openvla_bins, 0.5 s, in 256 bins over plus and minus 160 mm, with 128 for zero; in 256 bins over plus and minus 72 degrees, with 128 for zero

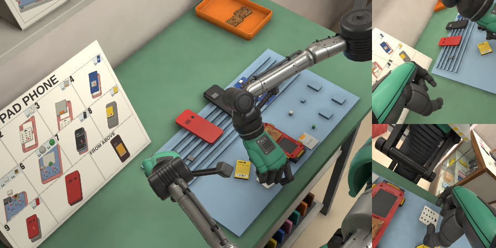R 197 121 1385, 1 63 78, 69 56 -46, 26, tips 16 18 107, 16 75 108, 6 44 74, -10 41 66, -21 39 59. L -28 135 1231, 1 63 78, 17 77 -62, 15, tips 15 -26 124, 15 -68 125, 6 -44 75, -10 -40 66, -21 -39 60. Base. Camera 1180, -1 -63 -78

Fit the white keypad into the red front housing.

128 133 133 128 128 128 70 128 128 128 128 128 128 128 128 128 128 128 128 128 128 128 128 128 128 128 128 128 40 128 128 128 128 128 128 128 128 128 128 128 128 128 128 128 128 128 128
